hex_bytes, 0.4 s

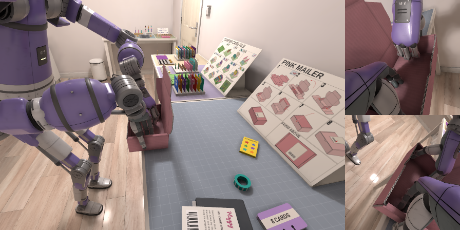R -89 402 418, 23 93 -27, -6 29 95, 28, tips 15 20 124, 21 63 126, 4 63 125, -12 64 122. L -118 410 560, -15 99 -1, -80 -11 59, 78, tips 15 -1 124, 21 -93 125, 4 -93 125, -13 -94 122. Base. Camera 1214, 2 56 83, 100 -3 0

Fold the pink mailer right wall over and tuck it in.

7F07B77E5800800800CAB80080080080079F8028007AC8018007A080180080080080080080029D800800800800800800800800800800800800800800800
